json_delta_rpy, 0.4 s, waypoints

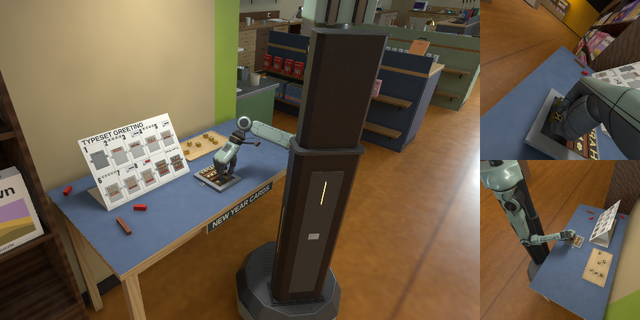R 93 359 31, -3 3 -100, -63 78 4, 8, tips 19 37 149, 21 74 151, 8 54 76, -13 52 67. Base. Camera -1082 460 835, 85 -12 -51, -11 -99 4

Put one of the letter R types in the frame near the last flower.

{"arm": {"position": {"x": 1.3, "y": 0.7, "z": 16.3}, "grip": 0.16, "thumb": {"thumb_x": 0.1, "thumb_y": -7.7, "thumb_z": 0.0}, "index": {"index_x": -1.0, "index_y": 8.3, "index_z": -0.3}, "middle": {"middle_x": 0.0, "middle_y": 1.0, "middle_z": 4.0}, "ring": {"ring_x": 0.0, "ring_y": -2.0, "ring_z": 5.0}}, "base": {"forward": -0.2, "left": -0.1, "turn_left": 0.0}}
